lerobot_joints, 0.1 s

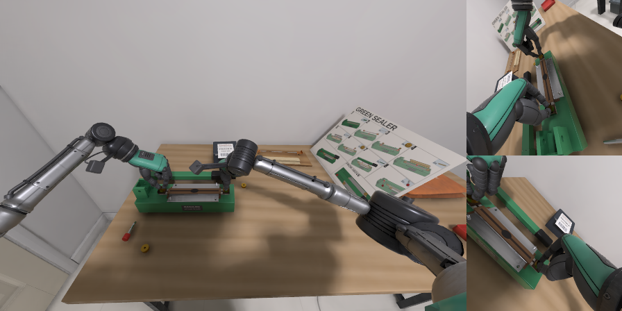R joints 61 38 -59 115 33 -88 59, 511 -78 96, 0 0 -100, 100 5 0, 0, tips 17 40 124, 16 56 126, 6 43 74, -10 40 66, -21 39 60. L joints 63 34 -44 79 88 -86 -58, 550 137 95, 0 0 -100, -2 100 0, 0, tips 15 -38 124, 16 -55 125, 6 -44 74, -10 -40 66, -21 -39 60. Torso joints 231. Base. Head -12 29. Camera 149 -18 496, 78 -18 -60, -20 -98 3
{"right_j1.pos": 60.7, "right_j2.pos": 37.6, "right_j3.pos": -59.4, "right_j4.pos": 115.1, "right_j5.pos": 33.4, "right_j6.pos": -87.8, "right_j7.pos": 58.9, "right_grip.pos": 0, "right_thumb_x.pos": 16.9, "right_thumb_y.pos": 39.5, "right_thumb_z.pos": 123.6, "right_index_x.pos": 16.0, "right_index_y.pos": 56.0, "right_index_z.pos": 126.0, "right_middle_x.pos": 6.4, "right_middle_y.pos": 43.4, "right_middle_z.pos": 74.4, "right_ring_x.pos": -9.8, "right_ring_y.pos": 40.2, "right_ring_z.pos": 65.8, "right_little_x.pos": -21.0, "right_little_y.pos": 38.9, "right_little_z.pos": 59.8, "left_j1.pos": 62.9, "left_j2.pos": 34.5, "left_j3.pos": -44.1, "left_j4.pos": 78.7, "left_j5.pos": 88.0, "left_j6.pos": -85.8, "left_j7.pos": -57.7, "left_grip.pos": 0, "left_thumb_x.pos": 14.6, "left_thumb_y.pos": -37.8, "left_thumb_z.pos": 124.2, "left_index_x.pos": 16.1, "left_index_y.pos": -55.4, "left_index_z.pos": 125.3, "left_middle_x.pos": 6.4, "left_middle_y.pos": -43.6, "left_middle_z.pos": 74.4, "left_ring_x.pos": -9.6, "left_ring_y.pos": -39.9, "left_ring_z.pos": 65.6, "left_little_x.pos": -21.3, "left_little_y.pos": -39.4, "left_little_z.pos": 59.8, "t1.pos": 230.6, "forward.pos": 0.0, "left.pos": 0.0, "turn_left.pos": 0.0, "pan.pos": -11.7, "tilt.pos": 28.8}

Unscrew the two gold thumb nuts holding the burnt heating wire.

{"right_j1.pos": 60.9, "right_j2.pos": 43.8, "right_j3.pos": -57.6, "right_j4.pos": 111.7, "right_j5.pos": 52.7, "right_j6.pos": -70.0, "right_j7.pos": 24.7, "right_grip.pos": 0, "right_thumb_x.pos": 15.1, "right_thumb_y.pos": 37.3, "right_thumb_z.pos": 124.1, "right_index_x.pos": 16.1, "right_index_y.pos": 56.4, "right_index_z.pos": 125.5, "right_middle_x.pos": 6.3, "right_middle_y.pos": 43.3, "right_middle_z.pos": 73.7, "right_ring_x.pos": -9.8, "right_ring_y.pos": 40.2, "right_ring_z.pos": 65.5, "right_little_x.pos": -20.7, "right_little_y.pos": 38.9, "right_little_z.pos": 59.9, "left_j1.pos": 55.7, "left_j2.pos": 41.6, "left_j3.pos": -42.8, "left_j4.pos": 94.8, "left_j5.pos": 73.7, "left_j6.pos": -72.2, "left_j7.pos": -22.1, "left_grip.pos": 0, "left_thumb_x.pos": 15.0, "left_thumb_y.pos": -37.4, "left_thumb_z.pos": 124.1, "left_index_x.pos": 15.9, "left_index_y.pos": -55.8, "left_index_z.pos": 125.5, "left_middle_x.pos": 6.4, "left_middle_y.pos": -43.6, "left_middle_z.pos": 73.7, "left_ring_x.pos": -9.7, "left_ring_y.pos": -40.0, "left_ring_z.pos": 64.9, "left_little_x.pos": -21.1, "left_little_y.pos": -39.4, "left_little_z.pos": 59.9, "t1.pos": 229.9, "forward.pos": 0.1, "left.pos": 0.0, "turn_left.pos": 0.0, "pan.pos": -11.7, "tilt.pos": 28.8}
